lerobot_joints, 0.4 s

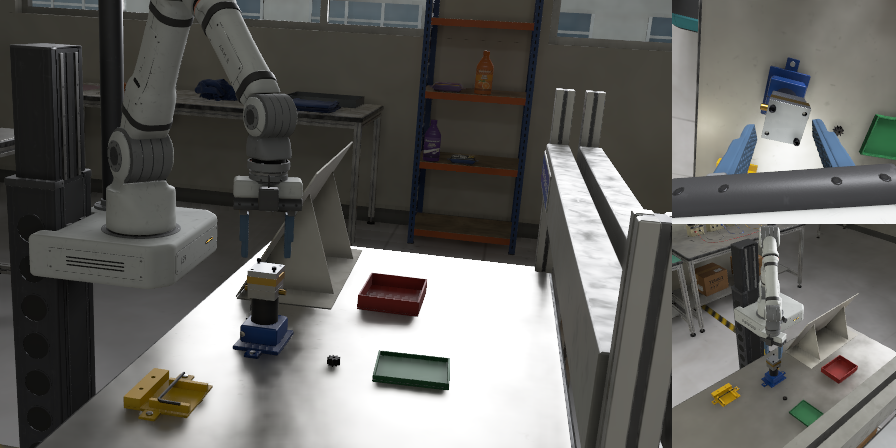R joints 40 20 113 0 47 32, 420 -301 965, 0 0 -100, 95 30 0, 60. Torso joints 479. Base. Camera 761 -1538 1349, -17 95 -25, 98 19 5
{"j1.pos": 39.9, "j2.pos": 19.9, "j3.pos": 113.1, "j4.pos": -0.1, "j5.pos": 46.8, "j6.pos": 32.5, "grip.pos": 54, "t1.pos": 479.2, "forward.pos": 0.0, "left.pos": 0.0, "turn_left.pos": 0.0}

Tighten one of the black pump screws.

{"j1.pos": 39.9, "j2.pos": 19.1, "j3.pos": 113.5, "j4.pos": 0.0, "j5.pos": 47.1, "j6.pos": 14.6, "grip.pos": 54, "t1.pos": 479.2, "forward.pos": 0.0, "left.pos": 0.0, "turn_left.pos": 0.0}
